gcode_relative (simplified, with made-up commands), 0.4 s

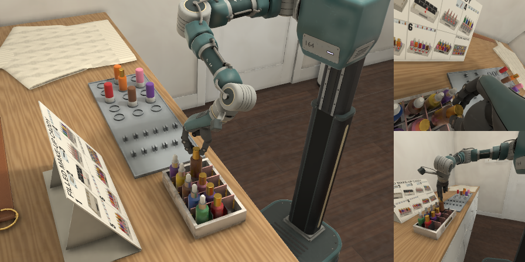R 549 -35 164, 0 0 -100, 45 -89 0, 15, tips 15 31 124, 23 62 125, 6 61 126, -10 43 55, -22 42 51. Base. Camera 1141 661 913, -52 -61 -60, -77 64 2

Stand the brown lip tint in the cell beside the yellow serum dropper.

G91 G1 X0.5 Y0.0 Z-14.5 A-0.8 B-1.0 C0.0 S0.6
